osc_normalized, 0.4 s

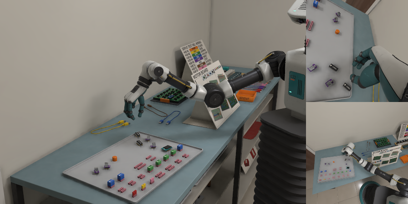R 671 -372 132, -8 -2 -100, 99 10 -8, 21, tips 15 29 124, 23 65 126, 6 65 125, -10 40 66, -21 39 60. Base. Camera 1292 1087 722, -41 -85 -31, -90 44 0

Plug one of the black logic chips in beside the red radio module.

[0.017, 0.209, -0.372, 0.017, -0.093, -0.088, 0.56, 0.000, 0.000, 0.000, 0.000, 0.000, 0.000, 0.000, 0.000, 0.000, 0.000, 0.000, 0.000, 0.000, 0.000, 0.000, 0.000, 0.000, 0.000]
